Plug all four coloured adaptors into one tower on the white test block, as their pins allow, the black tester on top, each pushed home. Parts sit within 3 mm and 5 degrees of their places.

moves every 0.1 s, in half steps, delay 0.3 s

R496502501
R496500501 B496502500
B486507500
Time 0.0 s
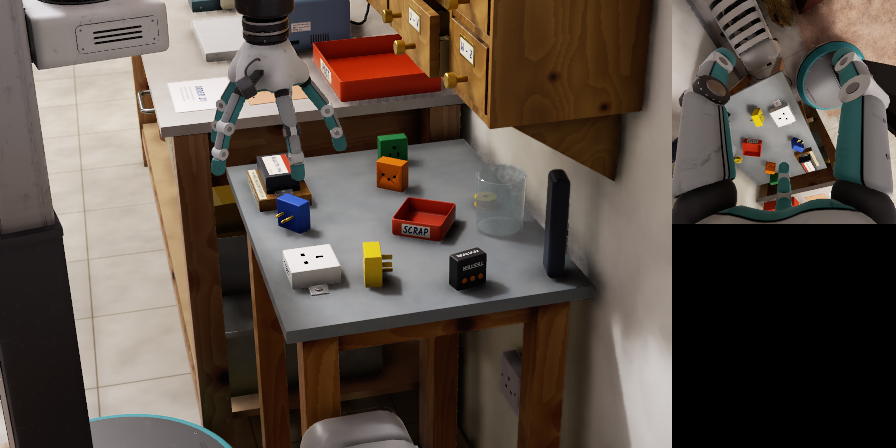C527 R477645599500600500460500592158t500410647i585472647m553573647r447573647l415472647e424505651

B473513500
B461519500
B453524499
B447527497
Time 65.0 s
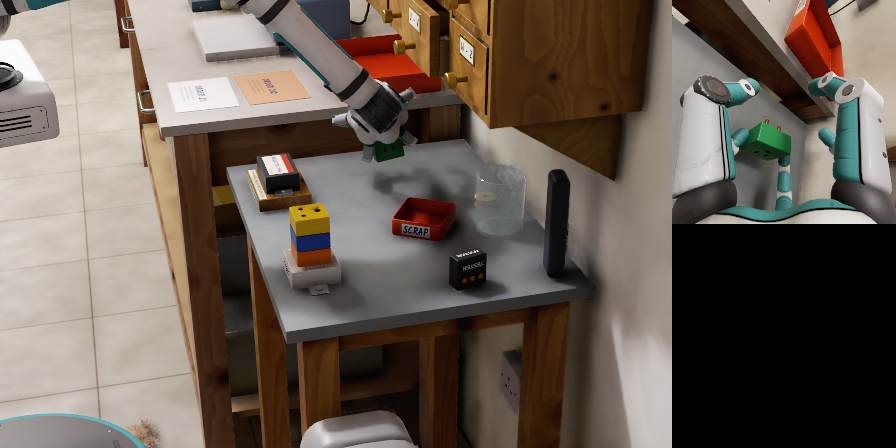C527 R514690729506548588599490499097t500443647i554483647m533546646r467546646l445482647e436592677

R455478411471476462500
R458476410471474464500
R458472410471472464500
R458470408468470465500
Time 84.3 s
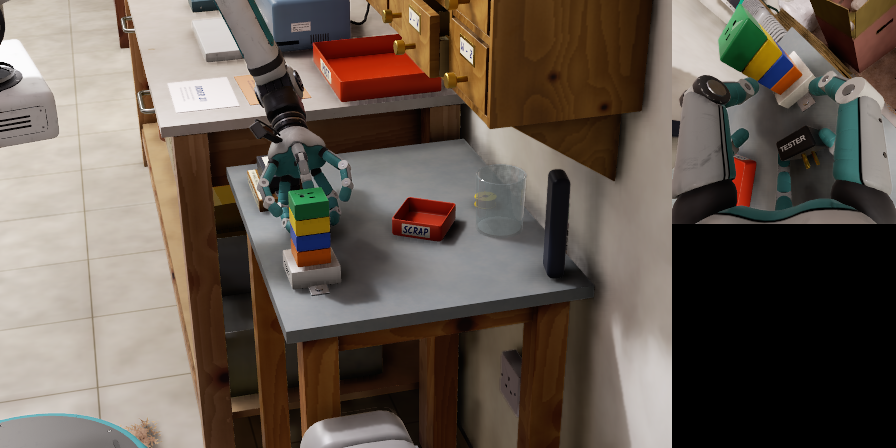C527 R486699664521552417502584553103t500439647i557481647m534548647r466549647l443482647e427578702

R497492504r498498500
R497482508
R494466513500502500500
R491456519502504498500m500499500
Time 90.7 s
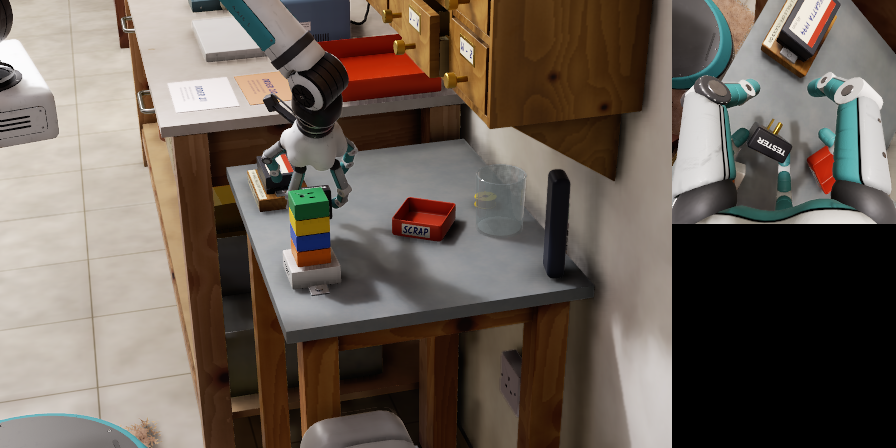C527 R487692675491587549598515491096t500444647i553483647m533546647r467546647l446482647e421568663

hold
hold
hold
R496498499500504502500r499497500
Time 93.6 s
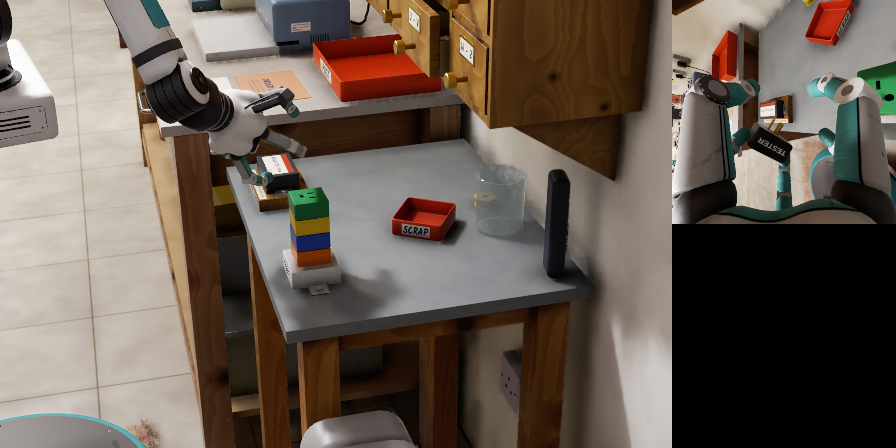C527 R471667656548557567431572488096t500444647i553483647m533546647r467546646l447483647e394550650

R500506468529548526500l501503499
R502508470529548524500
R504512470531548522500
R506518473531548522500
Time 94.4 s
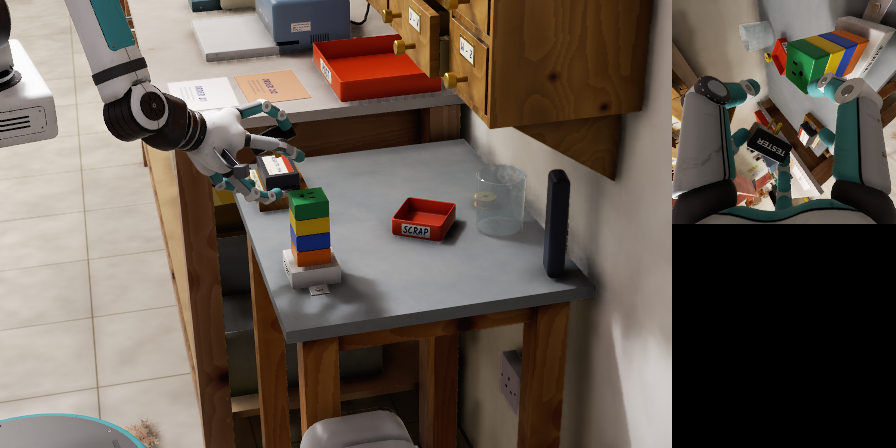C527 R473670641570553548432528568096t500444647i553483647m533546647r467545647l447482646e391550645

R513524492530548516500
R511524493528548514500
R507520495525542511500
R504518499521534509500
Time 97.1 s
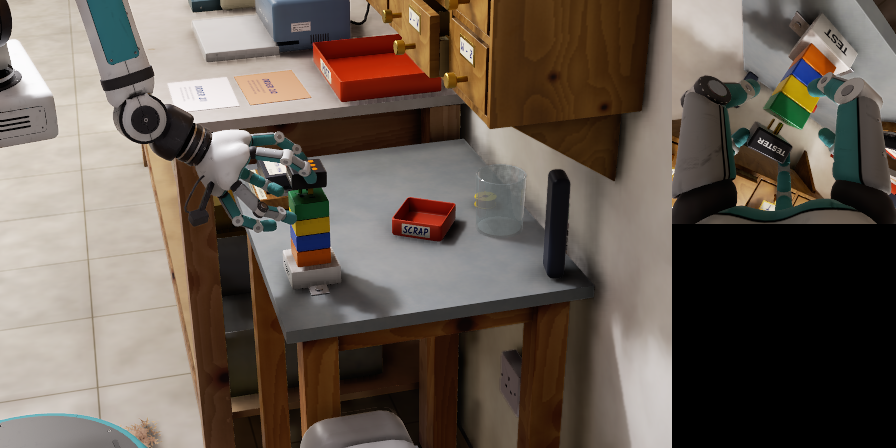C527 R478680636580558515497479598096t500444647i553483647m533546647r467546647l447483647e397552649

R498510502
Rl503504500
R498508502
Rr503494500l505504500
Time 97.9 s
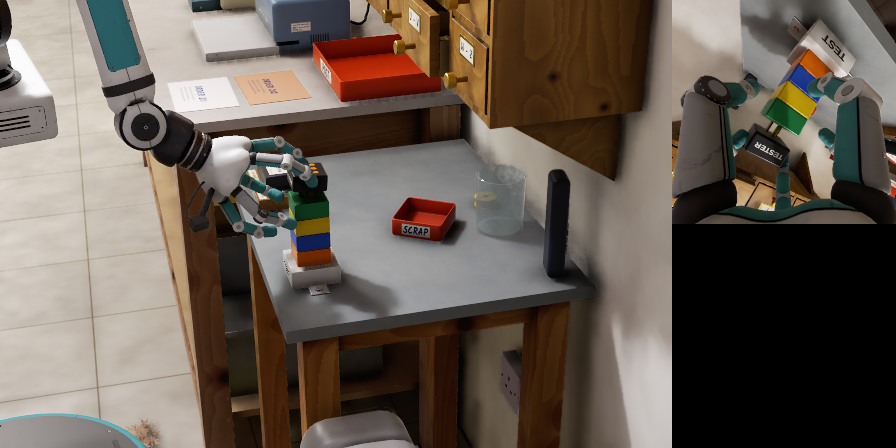C527 R479682636581557515497479598098t500444647i553483647m533546647r464546646l444483646e398553648

Rr506493500
Rr506493500l508503500
R498506500r506493500l508503500
R498502500r507493500l508503500
R498496502l508503500
R500494502
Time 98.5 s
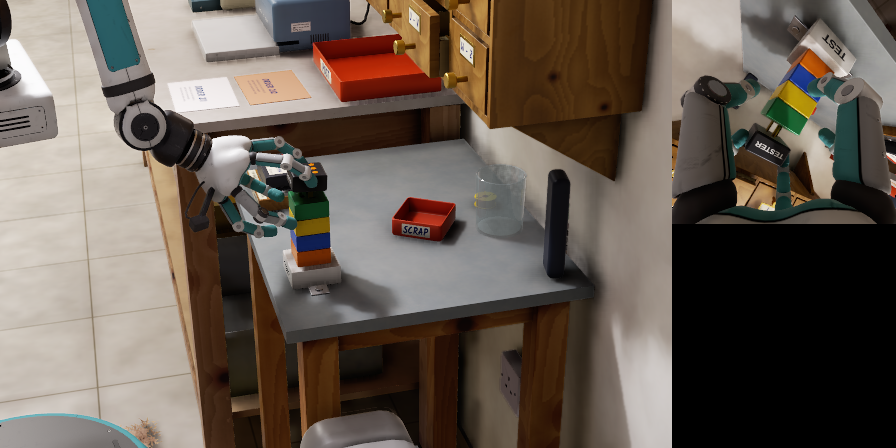C527 R479682636581557515497479598097t500444647i553483647m533546647r466546646l445483646e398553648

R500496502500500500500l506503500
R500504502501502496500r502494500l504503500
R498510500501502492500r500494500
R498514500501500492500r499495500l502504500
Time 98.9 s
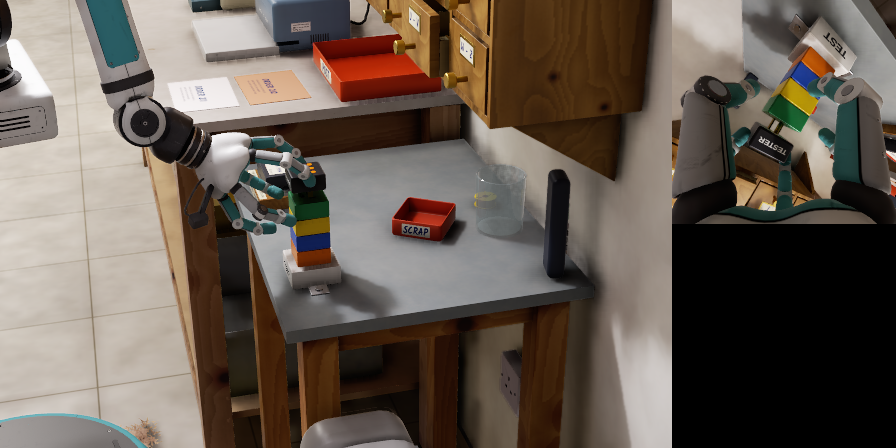C527 R479681636581557515497479598094t500444647i553483647m533546647r471545647l450482647e397552649

R498516500r499495499l502504499
R498518500
R500518500l504504499
R500516500
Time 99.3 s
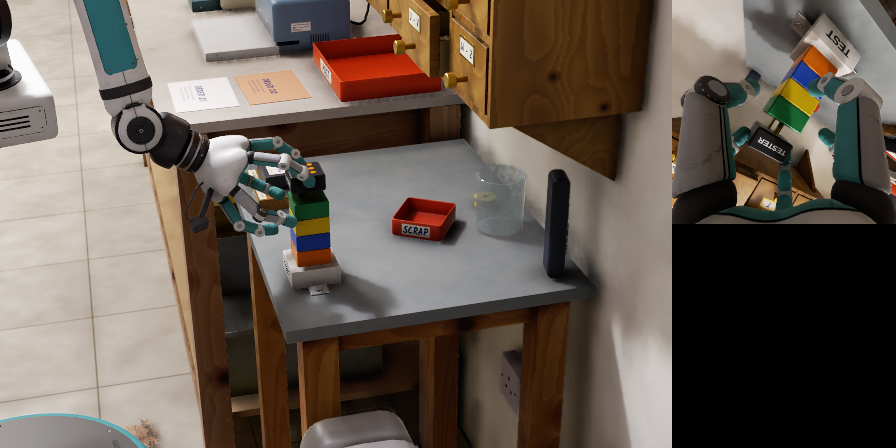C527 R479682636584553515497479598096t500444647i553483647m533546647r468545647l448482647e399554647

R500512502
Rl507502500
R500510502r506492500
Rr507492500
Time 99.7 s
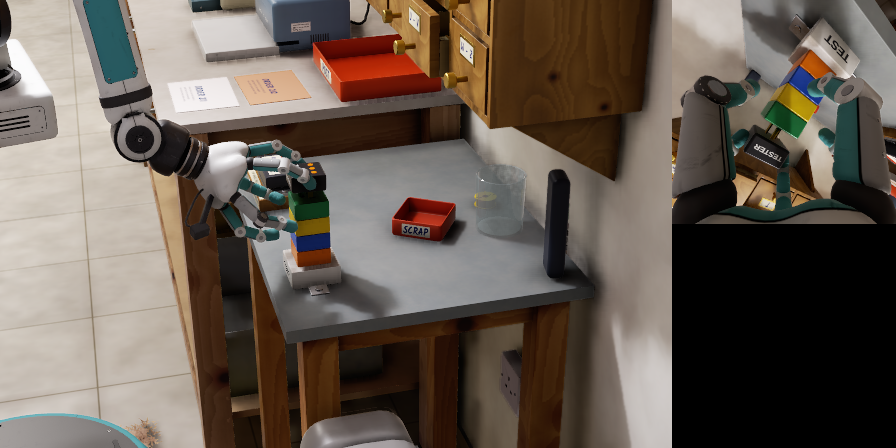C527 R479684636584552515496479598098t500444647i553483647m533546647r464547646l445484646e400556646

Rl508502500
Rr507492500
Rr507492500
Rl507502499
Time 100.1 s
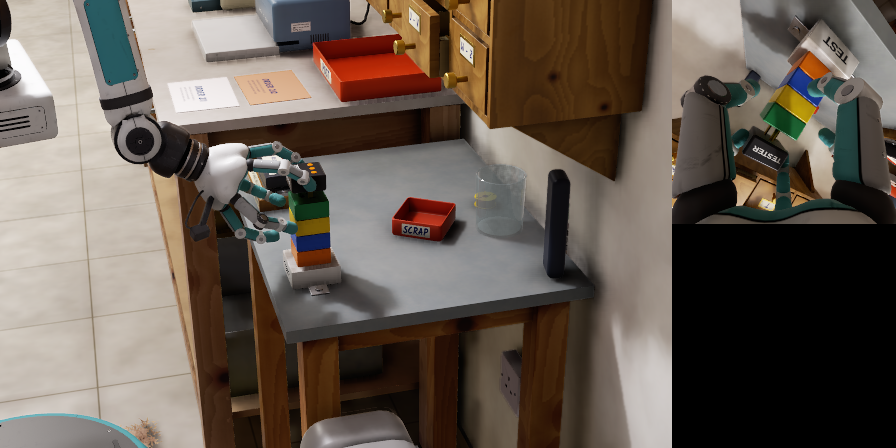C527 R479684636584552515496479598098t500444647i553483647m533546647r465546646l445483647e400556645

Rr507492499
R498506502
R498502502
R498496502r506492499
R498494502
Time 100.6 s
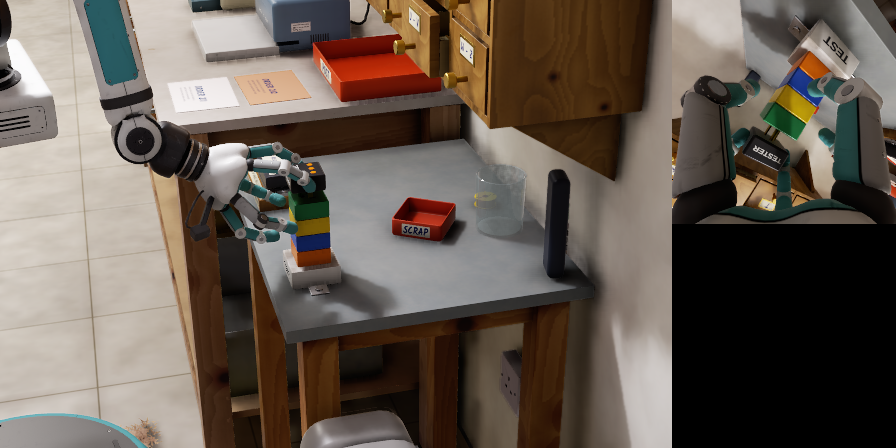C527 R479684636584552515496479598096t500444647i553483647m533546647r467546647l447483646e400556645

R498492500499500504500l505503500
R498492500499500510500r501494500l503504500
R498492500496500514500
R496494499496500518500r498496500l501505500
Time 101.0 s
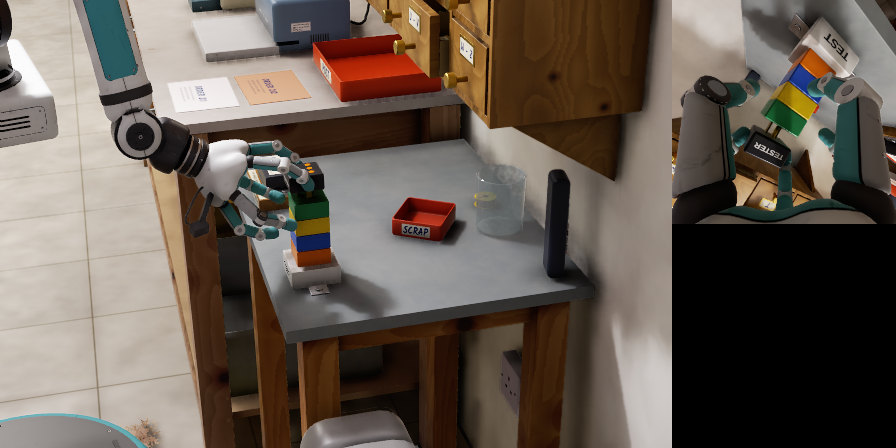C527 R478682636583554514497479598093t500444647i553483647m533546647r472543646l450481646e399554647

R496494497496500518500r497496500
R496494499496500518500r496496500l500505500
R496496499496500518500r495497500l500505500
R498502498496500512500r495497500l500506500
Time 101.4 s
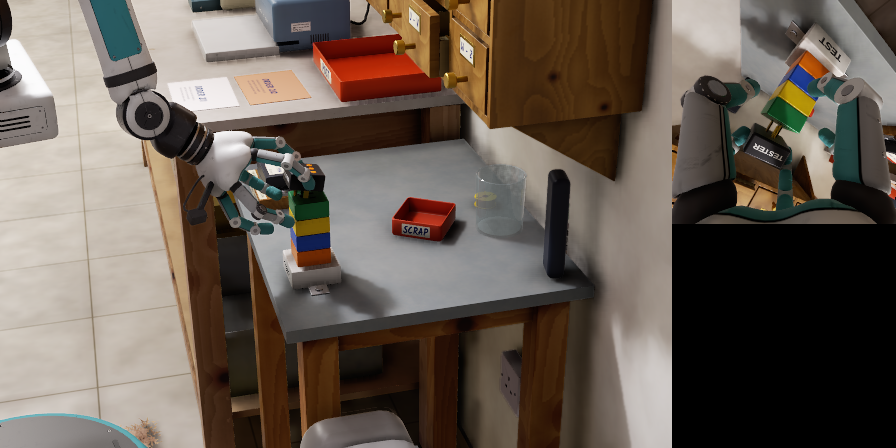C527 R478681635576564513499481598093t500444647i553483647m533546647r472543646l450481646e395550651

R498508498r495497500l500506500
R498512500500500502500
R498512502r497496500l500505500
R498512502r498495499
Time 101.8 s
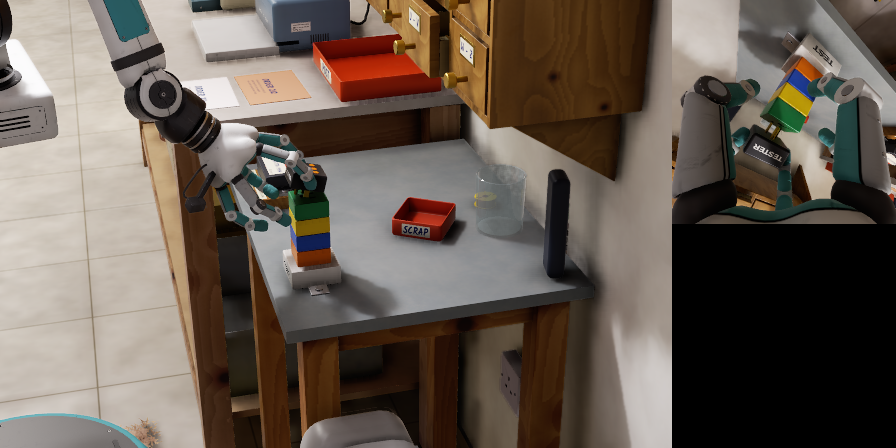C527 R477681635570571511501483599096t500444647i553483647m533546647r468545647l448483647e394548654

R498510502r500495499
Rl504504500
Rr503494500l506504500
Rr504494500
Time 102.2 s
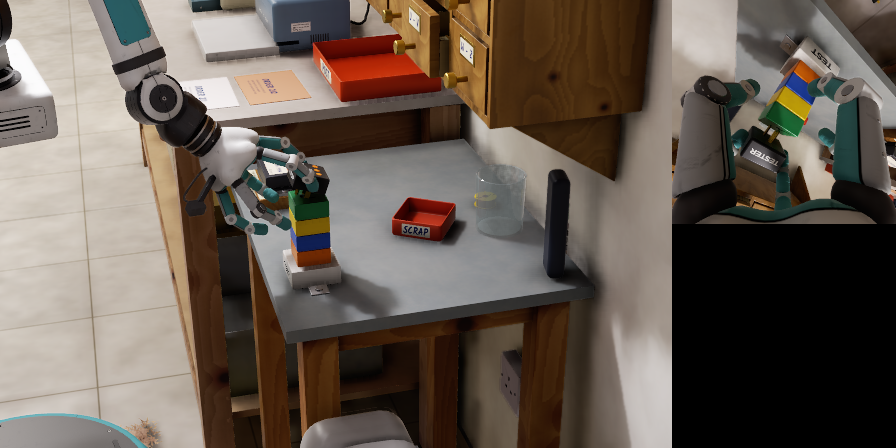C527 R477682635570571511501483599098t500444647i553483647m533546647r463546646l443483647e395549653

Rl507504500
Rr505494500l507503500
Rl508503499
Rr505494500
Rr505494500l508503499
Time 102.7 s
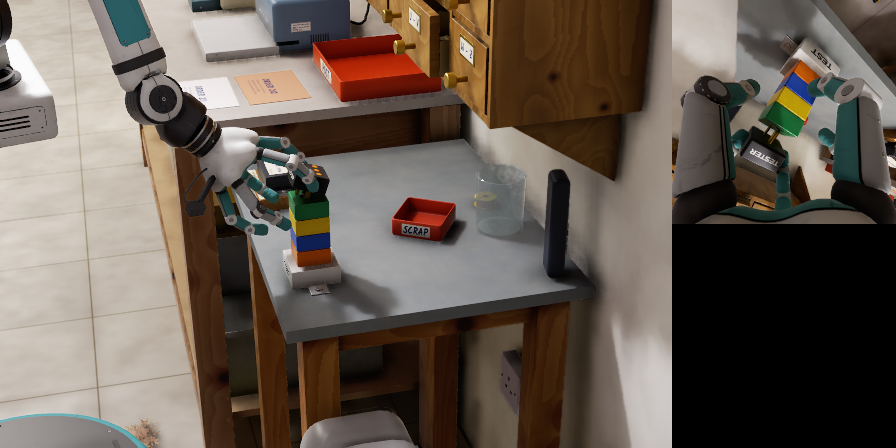C527 R477682635570571511501483599098t500444647i553483647m533546647r464546646l444483647e395549653

Rr505493500
Rr505493500
Rr505493500l507503500
hold
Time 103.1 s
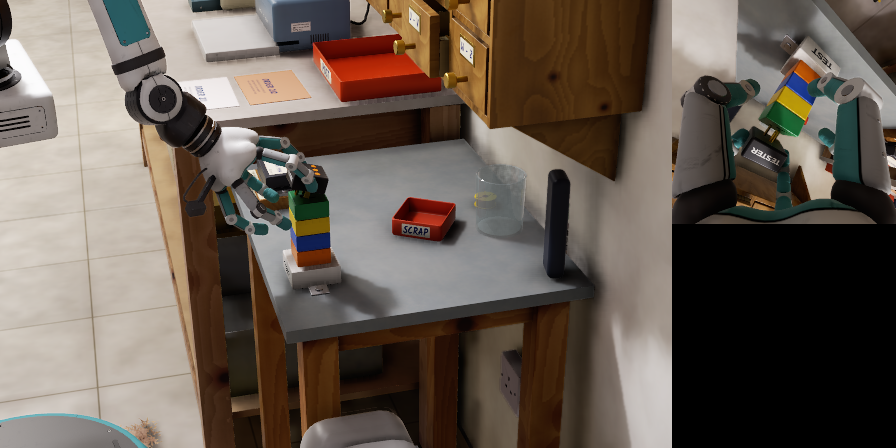C527 R477682635570570511501483599097t500444647i553483647m533546647r466546646l446483646e395549653

R498506502r505494500l507503500
R500506502500498500500
R500506502501498496500r505494500
R500506502501500492500
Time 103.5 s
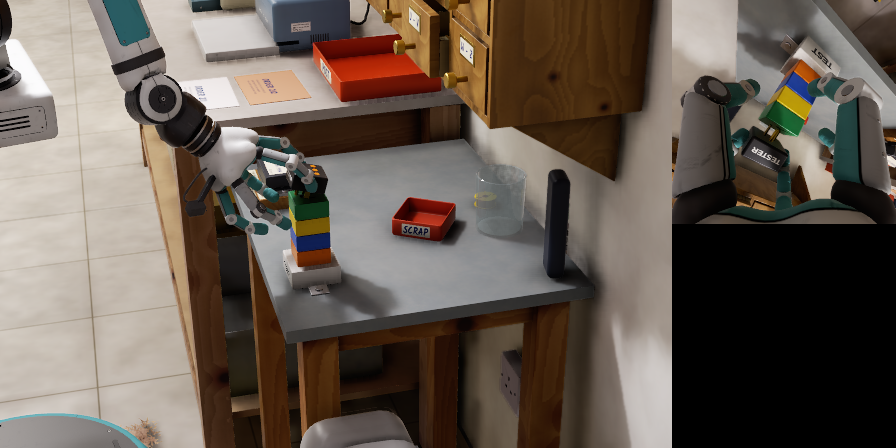C527 R477682635570570511501483599096t500444647i553483647m533546647r467545647l447482646e394549653

R501510504504500486500l506504500
R503512504504498482500
R503514504505498480500l505505500
R503514504505498480500r501495499l505505500
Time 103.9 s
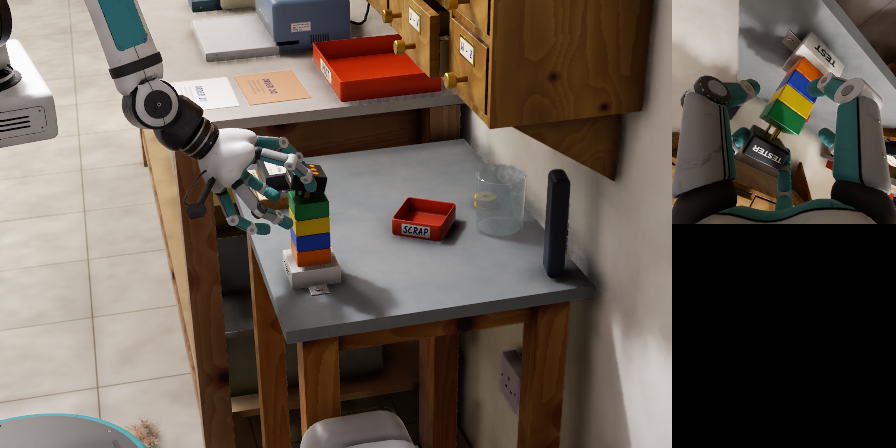C527 R478682635575565513499481598095t500444647i553483647m533546647r469544647l448482646e396550651

R504514503505500480500l505505500
R504514503504500484500r501496500l505505500
R501512504502498488500r501496500
Rr501496500
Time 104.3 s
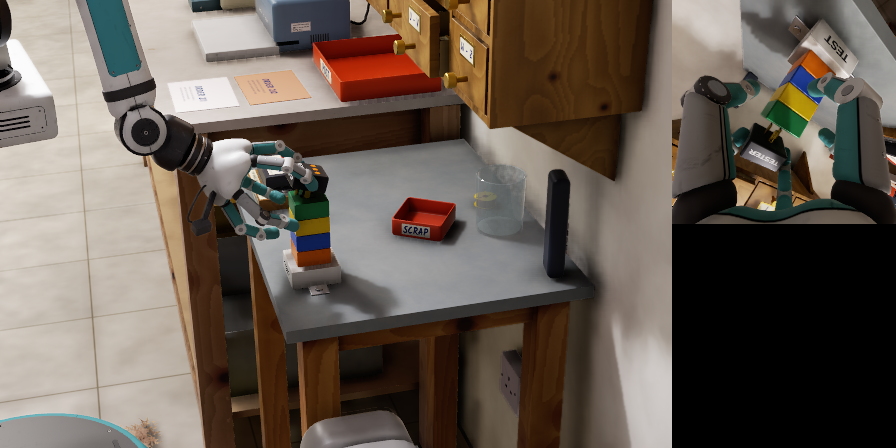C527 R480683636584552516495478598095t500444647i553483647m533546647r469544646l447482647e400556646

R499506504500500498500
Rr501497500l506506499
R498506502
hold
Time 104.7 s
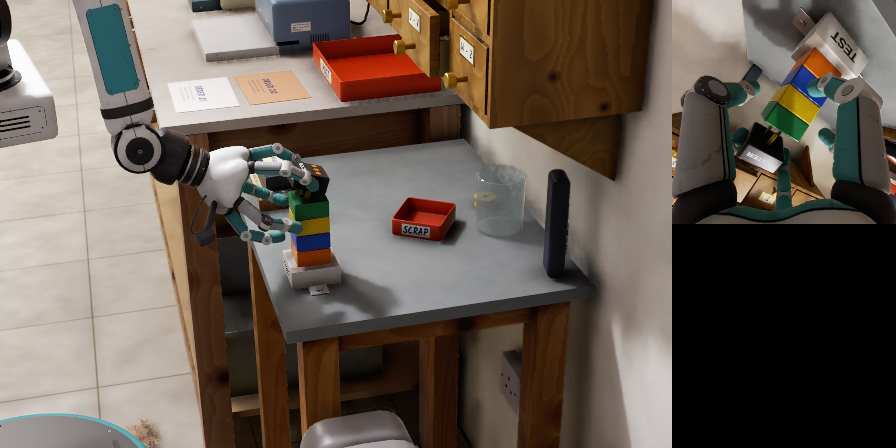C527 R480684636587547517493478597095t500444647i553483647m533546647r468544647l446482647e402559643

hold
R499506504r501497500
R497508504
R498508502499500504500r500497500l507506499
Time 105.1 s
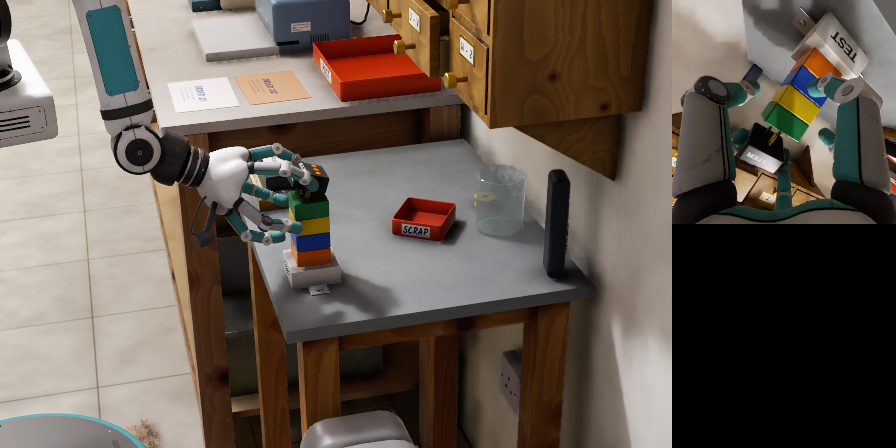C527 R480684636587547517493478597096t500444647i553483647m533546647r468545647l446482647e402559643

R496506501499500506500
R492502501496498514500l508505499
R488500500493498519500r502497499l509505499
R488498502495500524500
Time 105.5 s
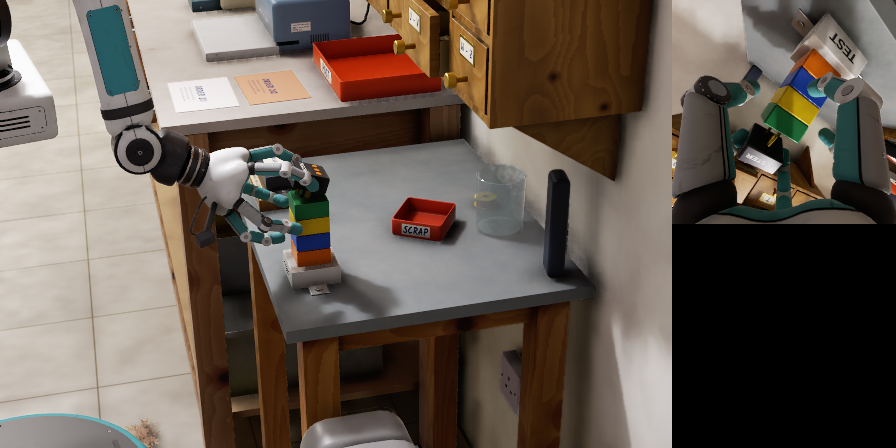C527 R480684636586548516494477597096t500444647i553483647m533546647r466545647l445483647e402558643

R488498502495500526500l509505499
R488498500495500526500l509504499
R488498500495500524500r502495500
R488498500495500522500
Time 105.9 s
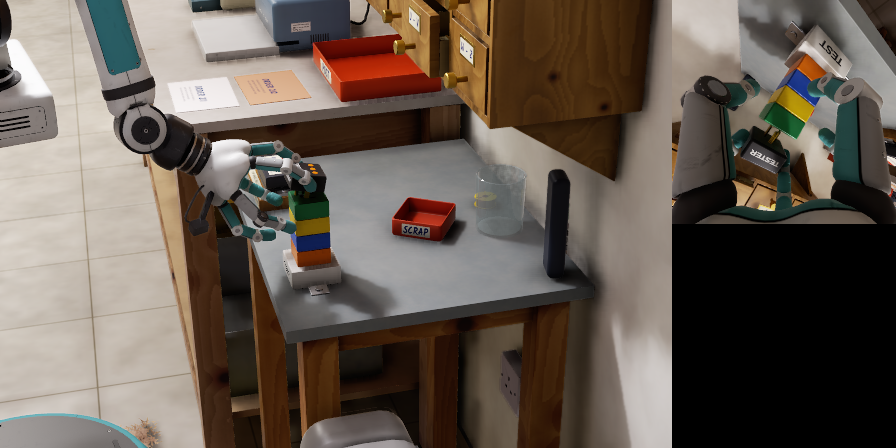C527 R478683635577562515497480598097t500444647i553483647m533546647r467547646l446484646e397552649

R492500501496500518500l508503500
R494500499496500512500r502494500
R496500499l507503500
R498496500l506503500
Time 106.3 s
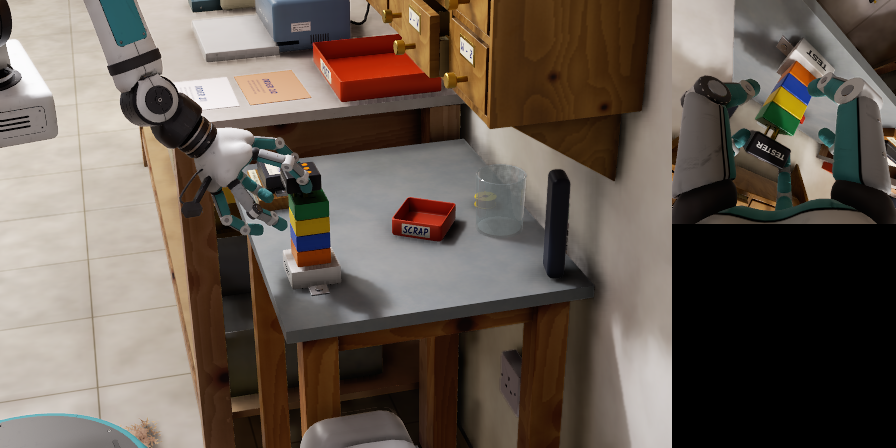C527 R475682635567573513500483599097t500444647i553483647m533546647r467547646l448484646e393548653

R500494502r502494500
R504496503r501494500l503504500
R509498505
R509500505r499494500l500504500
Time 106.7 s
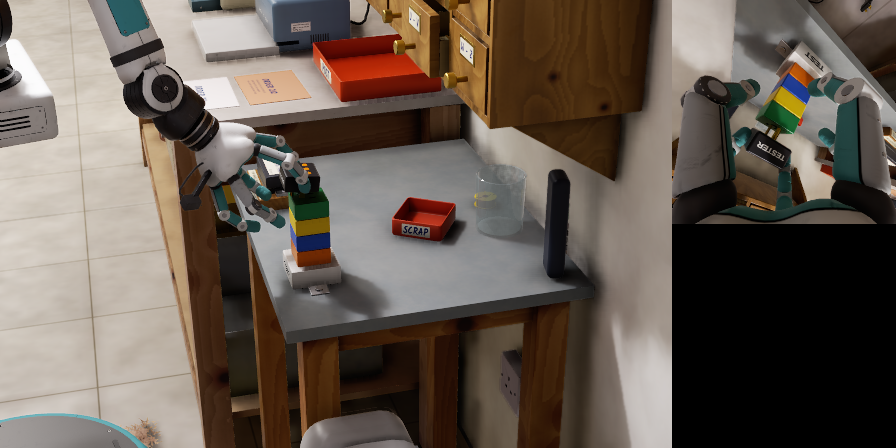C527 R475681635566574512500484599096t500444647i553483647m533546647r469546646l451482646e392547655

R505502505l500504500
R502502502r498494500l499504500
Rl499505500
Rr498495500l499505500
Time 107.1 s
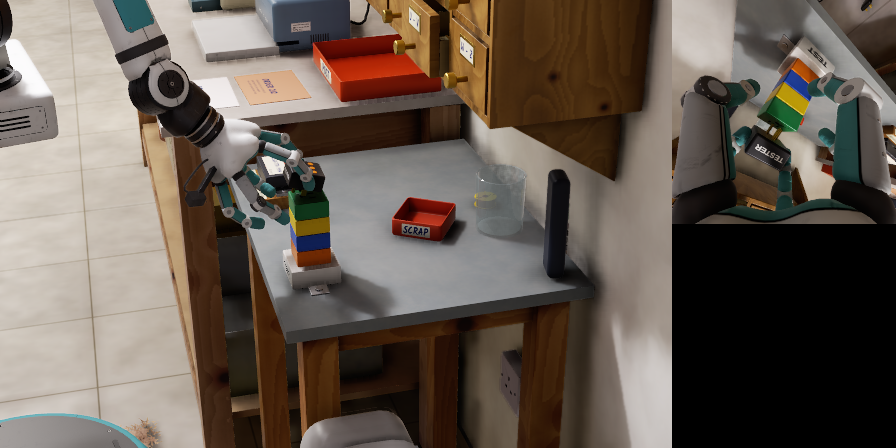C527 R477680636566575512500484599095t500444647i553483647m533546647r469545647l451482647e392547655

Rr498495500l499505500
hold
hold
R502502500
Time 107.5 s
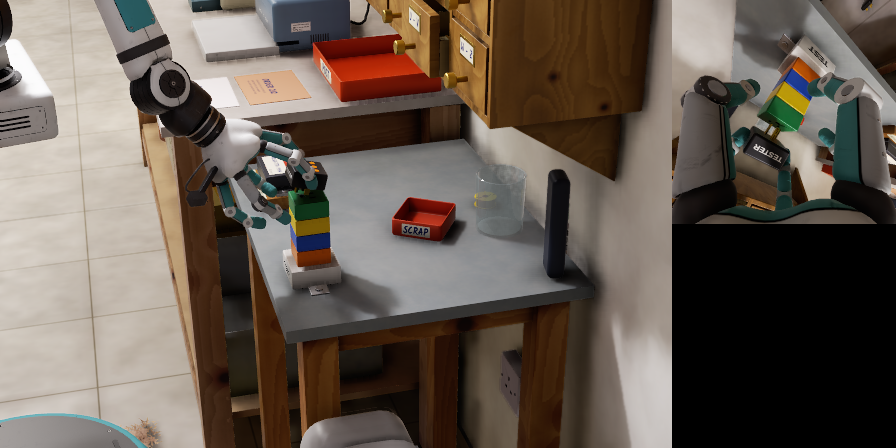C527 R477680636566575512500484599096t500444647i553483647m533546647r468545647l447482647e393547655

R504502501
R506502501r498495499l501505499
R508502501
R506504501
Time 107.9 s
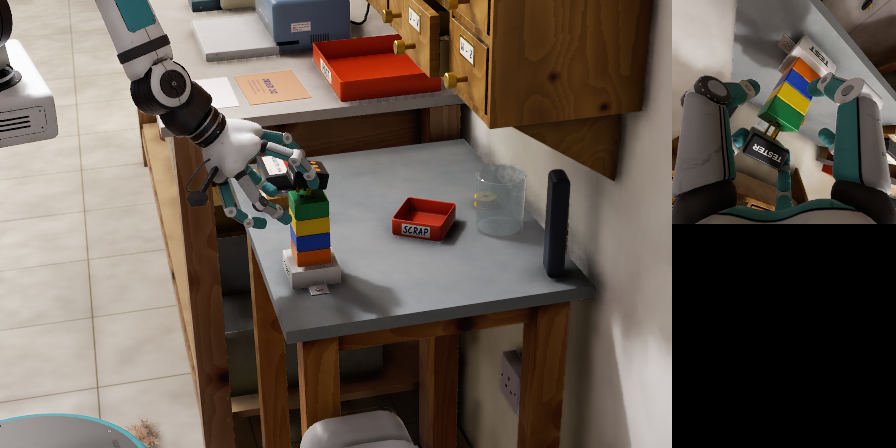C527 R478680636566575512500484599096t500444647i553483647m533546647r467545647l446482647e393547655

R502506500
R498506500
R498506500l503505500
hold
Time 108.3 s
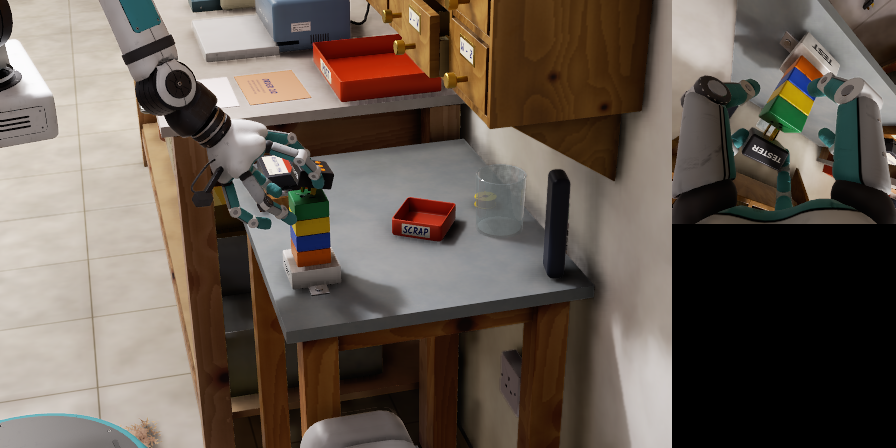C527 R479681636566575512500484599096t500444647i553483647m533546647r467545646l445483646e394548655

Rr499496500
hold
hold
Rr500495500l503504500
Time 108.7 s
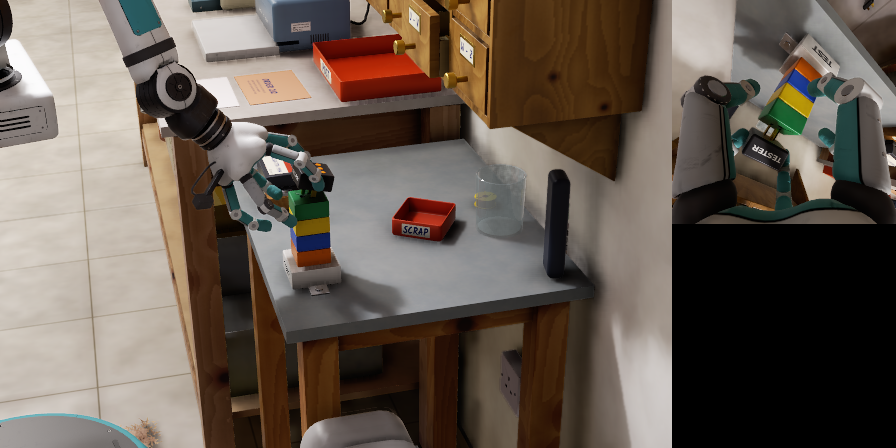C527 R479681636566575512500484599096t500444647i553483647m533546647r467545646l446483647e394548655

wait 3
R498500502l503504499
R498498502
R496498499
R496500499r500495499
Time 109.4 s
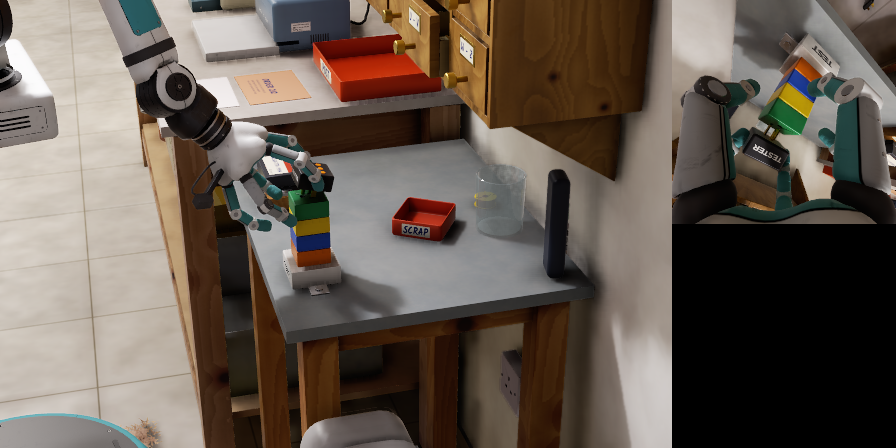C527 R479681636566575512500484599096t500444647i553483647m533546647r467545647l446483647e394548655

hold
R498504502
R498506502
R498506502l502504500
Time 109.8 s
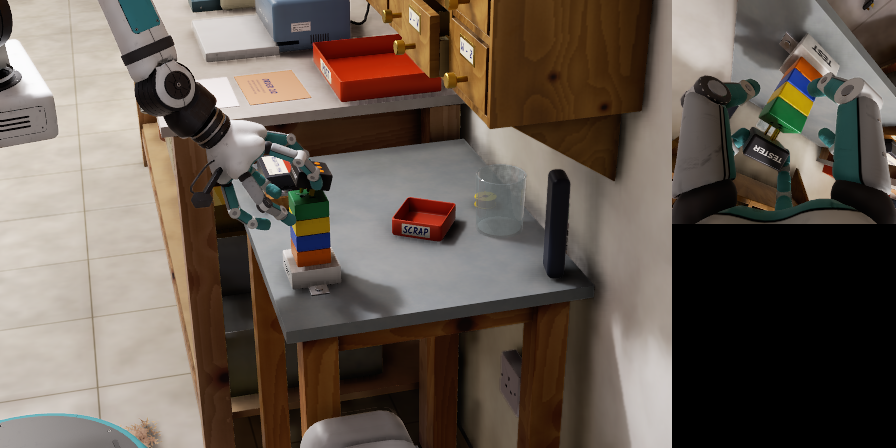C527 R479681636566575512500484599096t500444647i553483647m533546647r467545646l447483646e394548655

hold
hold
R498502500
hold
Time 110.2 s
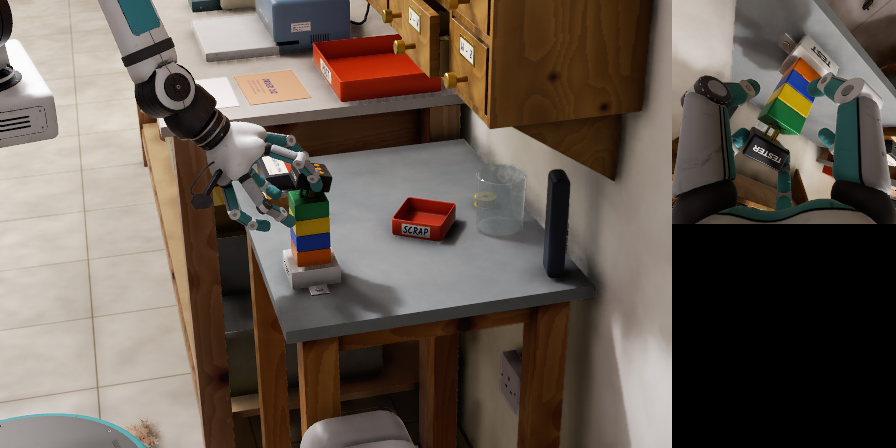C527 R479681636566575512500484599096t500444647i553483647m533546647r467545646l447483646e394548655

Rr499495500
Rl503505500
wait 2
R500502502
Rl502504500
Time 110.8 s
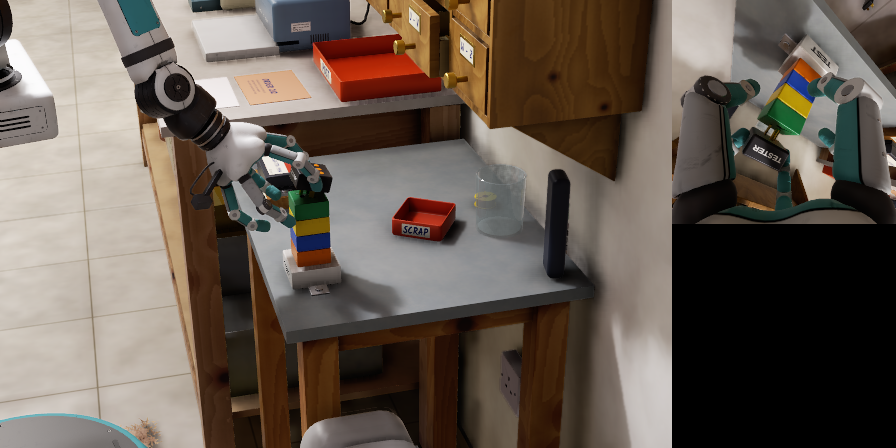C527 R479682636566575512500484599096t500444647i553483647m533546647r467545646l447483646e394548655

hold
R500502500
Rr499495500
R496504499
R494506501
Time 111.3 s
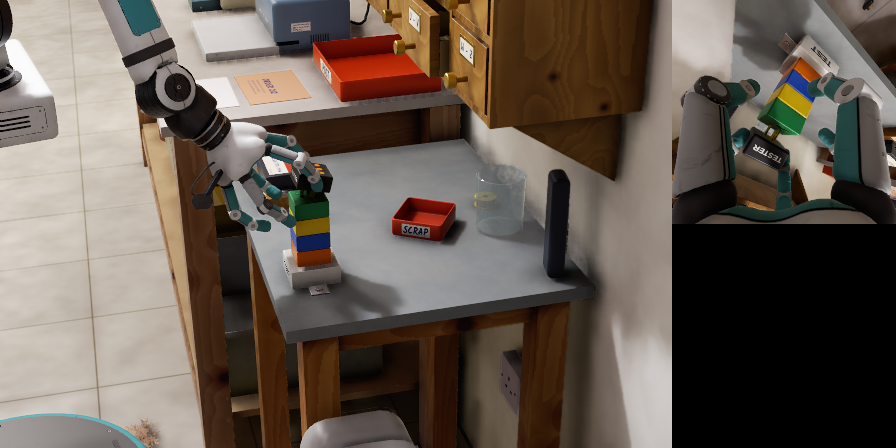C527 R479682636566575512500484599096t500444647i553483647m533546647r467545646l447483647e395548655

R494504501
R492502499r500495500l502505500
R492502499
R494504499
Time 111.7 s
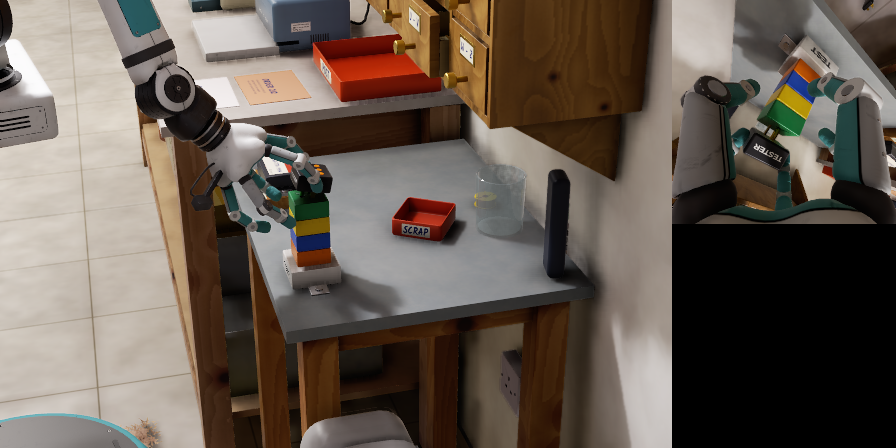C527 R479682636566575512500484599096t500444647i553483647m533546647r467545647l447483647e395548655

R496504499
hold
R498504502l503504500
Rr501494500
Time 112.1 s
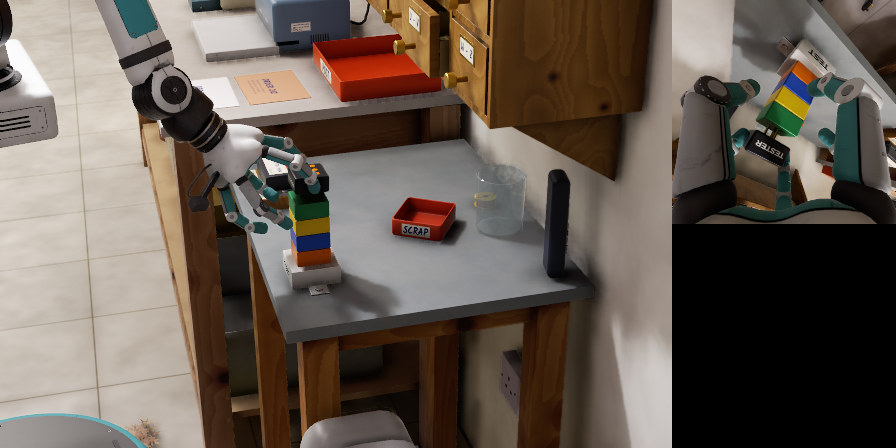C527 R478682635566574512500484599097t500444647i553483647m533546647r466546647l446483647e394548654

hold
hold
hold
R498502500r502494499
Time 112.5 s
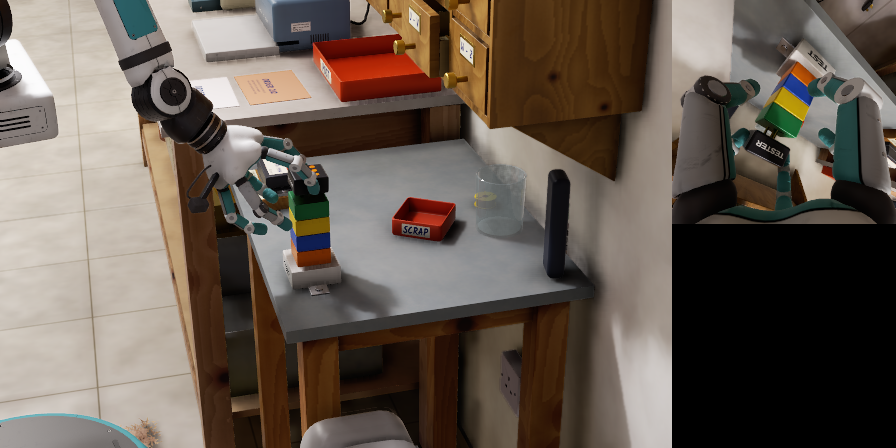C527 R478683635566574512500484599097t500444647i553483647m533546647r466546647l446483647e395548654

hold
Rl504504499
hold
Rl503503499
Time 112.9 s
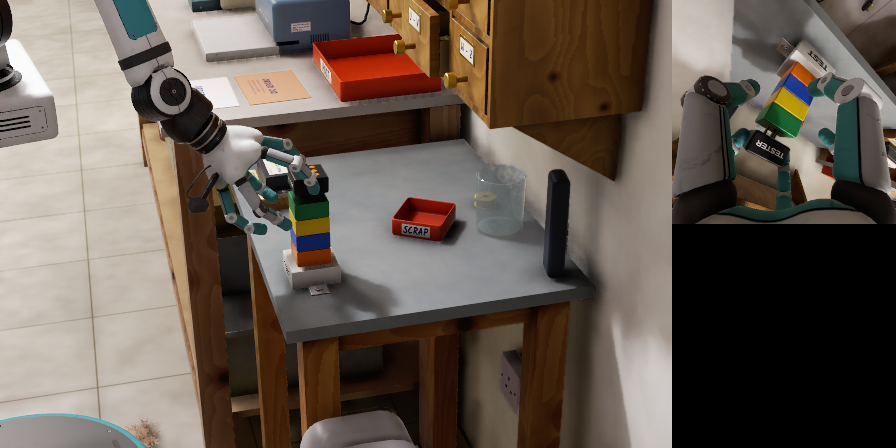C527 R477683635566574512500484599097t500444647i553483647m533546647r466546647l446483647e394548654

R498504502
R498506502
R498508500
R498510500t500498500i502499500m501501500r501495499l501503500
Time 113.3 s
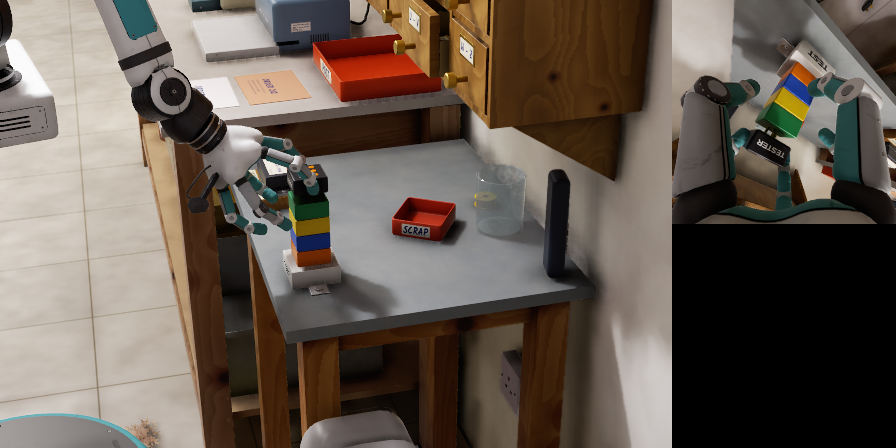C527 R478683635566574512500484599096t500444647i553483647m533546647r467546647l447483646e395549654

R498510500t500495500i505498500m503504500r498499499l497502500
Rt500491500i508497500m505507500r495502499l492500500
R498504502i508498500r495504500l491500500
R498500502r495504500l491499500
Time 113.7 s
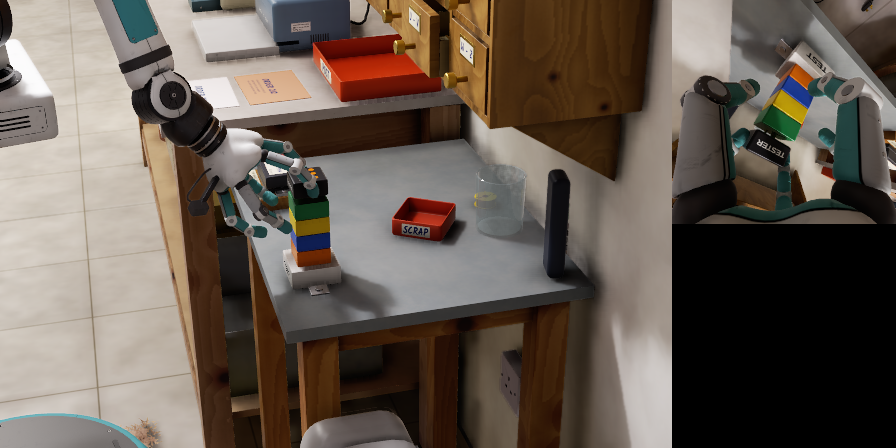C527 R477684635566574512500484599099t500442647i555482647m534547647r466546646l446483646e396549653

R498492500r497504500l494498500
R498482500r499504500l499498500
R500468502498498500500r501503500l501498500
R502458502498494500500t500503500i498500500m499499500r503499500l502499500
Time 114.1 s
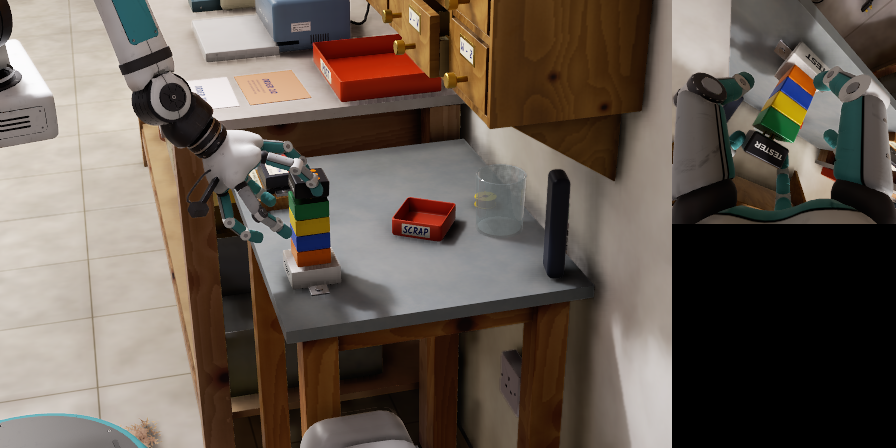C527 R477684635566574512500484599113t500435647i562480647m538552647r461550646l437482647e395549654

R502460500494484499500t500506500i495501500m497496500r505495500l505501500
R504466499490476499500t500509500i492503500m495493500r506492500l508502500
R504472499486468500500t500510500i490503500m494491500r507491500l510503500
R502476498482462502500i489504500m493491500r507490500l511503500
